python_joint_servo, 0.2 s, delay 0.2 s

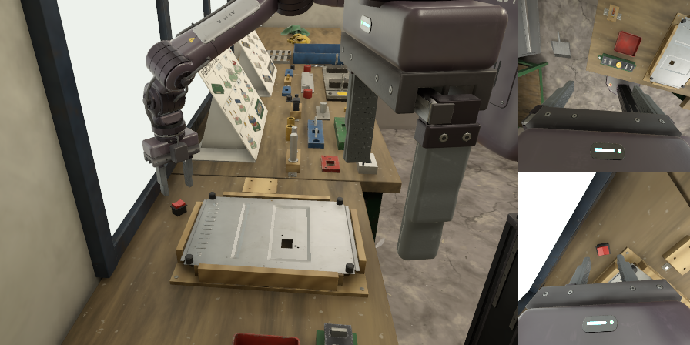R joints 96 18 -134 54 -57 28 -172, 626 -239 928, -1 0 -100, -83 -56 1, 49. L joints -2 138 19 117 -74 48 134, 391 324 1248, 0 0 -100, 0 -100 0, 110. Torso joints 819. Base. Camera 494 559 1391, -6 -87 -48, -100 7 -1
right.servo_j([1.669, 0.315, -2.341, 0.935, -0.993, 0.497, -3.006])
right.gripper.move(0.049)
left.servo_j([-0.038, 2.414, 0.324, 2.045, -1.289, 0.837, 2.336])
left.gripper.move(0.110)
torso.move(0.819)
base.move(0.000, 0.000, 0.000)

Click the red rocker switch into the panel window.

right.servo_j([1.675, 0.279, -2.456, 0.938, -0.872, 0.550, -3.008])
left.servo_j([-0.039, 2.412, 0.323, 2.046, -1.288, 0.836, 2.336])
